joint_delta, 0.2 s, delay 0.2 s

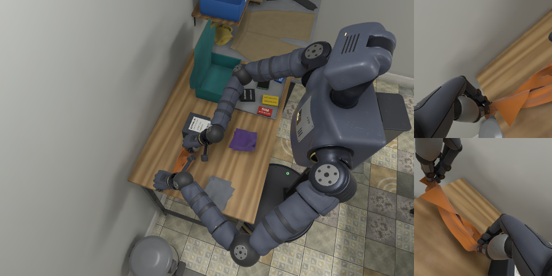R joints 52 17 -83 94 17 -84 86, 526 -9 77, 0 -1 -100, 99 -14 0, 0, tips 12 40 125, 17 53 126, 4 51 126, -13 47 121, -28 49 109. L joints 53 38 -70 88 41 -53 36, 610 158 97, 0 0 -100, -95 31 0, 0, tips 14 -40 125, 22 -51 126, 5 -49 125, -13 -47 121, -27 -49 109. Torso joints 809. Base. Camera 386 500 1217, 6 -46 -89, -99 -11 -1

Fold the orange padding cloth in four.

R535532531556544462470500t506528488i502483493m501493497r500500500 L542517494531565483445500t503479492i498512495m500505497r500500500l500500500 T501 B500500500
